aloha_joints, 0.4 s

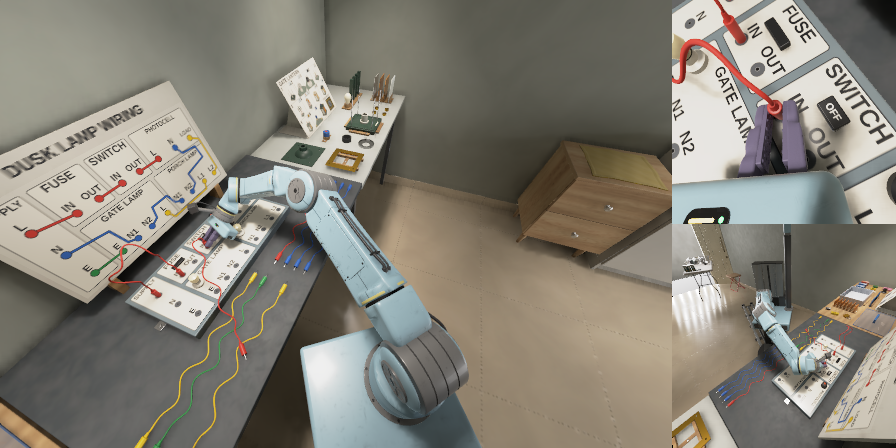R joints -13 74 38 57 3 73 52, 569 453 51, -46 70 -55, 84 54 -1, 11. Torso joints 494. Base. Camera 15 165 677, 63 -17 -76, -26 -97 0
[-0.226, 1.285, 0.655, 1.001, 0.046, 1.279, 0.906, 0.16, 0.494, 0.000, 0.000, 0.000]

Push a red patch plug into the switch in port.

[-0.229, 1.284, 0.650, 1.001, 0.043, 1.277, 0.910, 0.36, 0.494, 0.000, 0.000, 0.000]
